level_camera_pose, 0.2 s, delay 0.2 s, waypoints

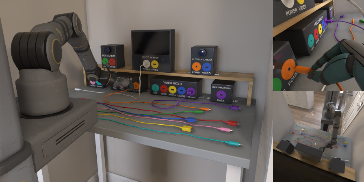R -39 317 1169, 41 58 70, 87 -1 -50, 0, tips 13 32 105, 14 48 106, 6 37 56. Base. Camera 363, -1 28 96, 100 3 0
R490579542541558570587499450000t500500500i500500500m500500500 B500500500

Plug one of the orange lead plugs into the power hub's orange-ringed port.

R491579543540558571587499451000t500505498i501495499
